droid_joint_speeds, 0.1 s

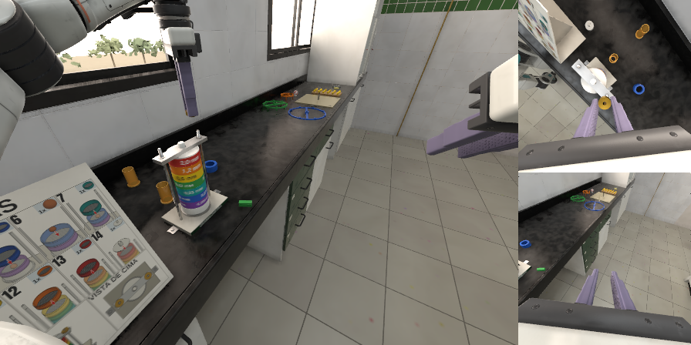R joints 129 41 -93 117 -98 77 68, 510 -103 1227, 73 16 -67, 21 -98 0, 30. L joints 127 36 -115 41 -68 111 145, 541 412 1207, -1 -1 -100, 62 79 -1, 29. Torso joints 377. Base. Head 25 34. Camera 150 38 1364, 75 35 -57, 43 -90 0

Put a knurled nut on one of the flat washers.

[0.00, 0.01, 0.00, 0.00, 0.00, 0.00, 0.00, 0.77, -0.06, 0.13, 0.01, 0.24, 0.01, -0.18, 0.22, 0.81, 0.000, 0.000, 0.000, 0.00, 0.00, 0.00]
